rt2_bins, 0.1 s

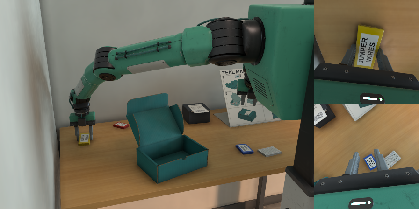R 387 28 214, 52 -15 -84, -28 -96 0, 36. L 537 742 12, 0 -1 -100, 3 -100 1, 49. Base. Camera -785 533 649, 93 -9 -34, -10 -99 0

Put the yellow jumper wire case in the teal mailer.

0 128 128 128 128 128 128 171 128 128 130 128 128 128 163 128 128 128
